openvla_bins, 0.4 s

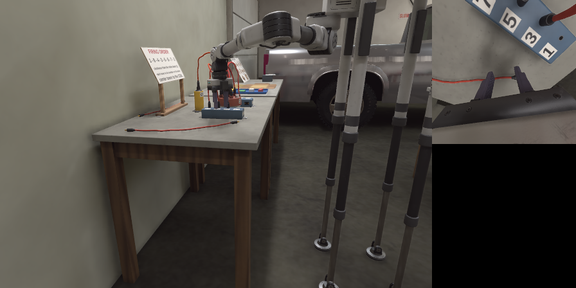R 23 -179 1266, 4 96 29, 86 -18 48, 44. Base. Camera 1102, -3 -95 -31

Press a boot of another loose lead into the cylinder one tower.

144 136 118 92 55 68 101 128 128 128
